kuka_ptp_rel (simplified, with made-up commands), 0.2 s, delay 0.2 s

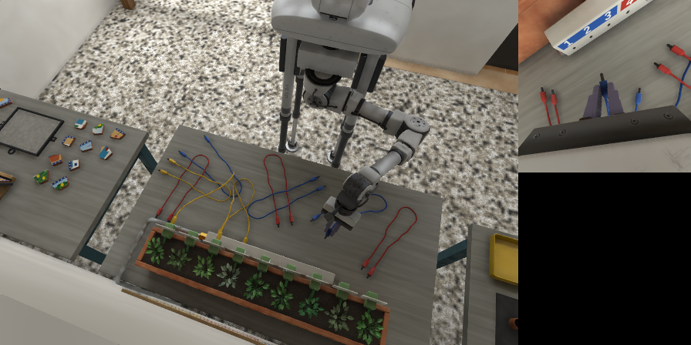R joints -83 89 77 114 91 80 -13, 717 176 98, 38 -11 -92, -31 -95 -1, 12. Torso joints 601. Base. Camera 1095 82 1169, -43 -18 -89, -33 94 -3

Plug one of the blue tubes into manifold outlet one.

PTP_REL {A1 2.62, A2 -1.35, A3 2.80, A4 -3.18, A5 4.10, A6 -1.96, A7 -3.73}
GRIP(0.3)
